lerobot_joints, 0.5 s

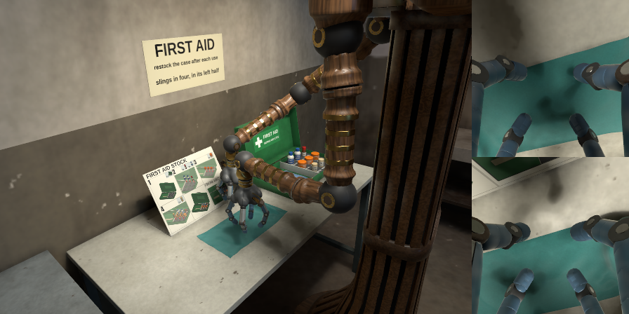R joints 12 51 -102 70 54 -69 -131, 597 62 881, 1 -1 -100, -94 -35 -1, 75, tips 0 -47 179, 47 0 179, 0 47 179, -47 0 179. L joints -32 -14 19 107 4 -94 -55, 432 195 883, -2 1 -100, -36 93 2, 84, tips 0 52 179, 52 0 179, 0 -52 179, -52 0 179. Torso joints 649. Base. Camera -231 1122 1678, 56 -73 -40, -81 -59 -5
{"right_j1.pos": 12.4, "right_j2.pos": 51.1, "right_j3.pos": -102.1, "right_j4.pos": 70.2, "right_j5.pos": 53.8, "right_j6.pos": -68.7, "right_j7.pos": -131.0, "right_grip.pos": 38, "right_thumb_x.pos": 0.0, "right_thumb_y.pos": -47.4, "right_thumb_z.pos": 178.8, "right_index_x.pos": 47.0, "right_index_y.pos": -0.1, "right_index_z.pos": 178.7, "right_middle_x.pos": -0.1, "right_middle_y.pos": 46.9, "right_middle_z.pos": 178.8, "right_ring_x.pos": -46.9, "right_ring_y.pos": 0.1, "right_ring_z.pos": 179.1, "left_j1.pos": -31.6, "left_j2.pos": -13.7, "left_j3.pos": 18.6, "left_j4.pos": 106.6, "left_j5.pos": 4.0, "left_j6.pos": -94.4, "left_j7.pos": -55.4, "left_grip.pos": 43, "left_thumb_x.pos": 0.0, "left_thumb_y.pos": 51.9, "left_thumb_z.pos": 178.5, "left_index_x.pos": 52.4, "left_index_y.pos": 0.2, "left_index_z.pos": 179.0, "left_middle_x.pos": -0.2, "left_middle_y.pos": -51.8, "left_middle_z.pos": 179.2, "left_ring_x.pos": -52.0, "left_ring_y.pos": -0.2, "left_ring_z.pos": 178.8, "t1.pos": 649.3, "forward.pos": 0.0, "left.pos": 0.0, "turn_left.pos": 0.0}

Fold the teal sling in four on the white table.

{"right_j1.pos": 5.4, "right_j2.pos": 52.5, "right_j3.pos": -102.5, "right_j4.pos": 63.6, "right_j5.pos": 56.1, "right_j6.pos": -64.4, "right_j7.pos": -142.4, "right_grip.pos": 38, "right_thumb_x.pos": 0.0, "right_thumb_y.pos": -47.5, "right_thumb_z.pos": 178.8, "right_index_x.pos": 46.9, "right_index_y.pos": -0.1, "right_index_z.pos": 178.6, "right_middle_x.pos": -0.1, "right_middle_y.pos": 46.8, "right_middle_z.pos": 178.7, "right_ring_x.pos": -46.8, "right_ring_y.pos": 0.1, "right_ring_z.pos": 179.0, "left_j1.pos": -31.2, "left_j2.pos": -14.4, "left_j3.pos": 12.3, "left_j4.pos": 105.6, "left_j5.pos": 3.6, "left_j6.pos": -93.6, "left_j7.pos": -36.6, "left_grip.pos": 43, "left_thumb_x.pos": 0.0, "left_thumb_y.pos": 52.0, "left_thumb_z.pos": 178.5, "left_index_x.pos": 52.2, "left_index_y.pos": 0.2, "left_index_z.pos": 179.0, "left_middle_x.pos": -0.2, "left_middle_y.pos": -51.9, "left_middle_z.pos": 179.1, "left_ring_x.pos": -52.3, "left_ring_y.pos": -0.2, "left_ring_z.pos": 178.7, "t1.pos": 649.5, "forward.pos": 0.0, "left.pos": 0.0, "turn_left.pos": 0.0}
